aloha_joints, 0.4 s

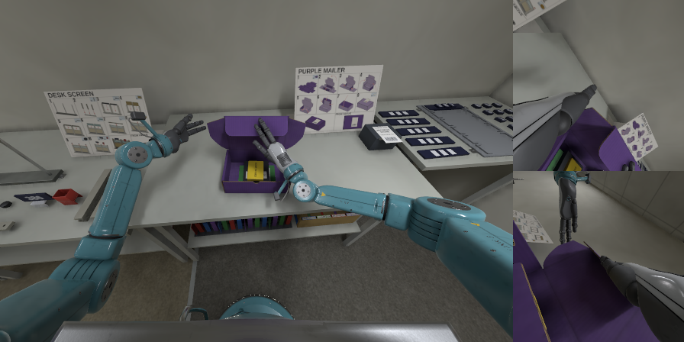R joints 60 29 -88 85 -71 -44 113, 629 -45 128, 86 24 -44, 31 43 85, 31, tips 56 104 74, 26 145 96, 5 155 99. L joints 29 21 -7 100 59 -48 87, 617 156 235, 36 -93 9, -82 -26 51, 28, tips 55 -104 74, 26 -141 101, 4 -153 102. Torso joints 288. Base. Head 0 50. Camera 152 0 559, 64 0 -77, 0 -100 0
[0.508, 0.360, -0.120, 1.740, 1.036, -0.836, 1.521, 0.29, 0.055, -0.104, 0.074, 0.026, -0.141, 0.101, 0.004, -0.153, 0.102, 1.040, 0.512, -1.540, 1.483, -1.234, -0.759, 1.978, 0.32, 0.056, 0.104, 0.074, 0.026, 0.145, 0.096, 0.005, 0.155, 0.099, 0.288, 0.000, 0.000, 0.000, 0.000, 0.872]

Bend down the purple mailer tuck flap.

[0.509, 0.360, -0.120, 1.739, 1.036, -0.836, 1.520, 0.30, 0.056, -0.105, 0.074, 0.027, -0.144, 0.097, 0.004, -0.153, 0.102, 1.021, 0.674, -1.497, 1.773, -1.061, -0.780, 1.829, 0.28, 0.055, 0.104, 0.074, 0.029, 0.139, 0.102, 0.005, 0.154, 0.102, 0.288, 0.000, 0.000, 0.000, 0.002, 0.872]
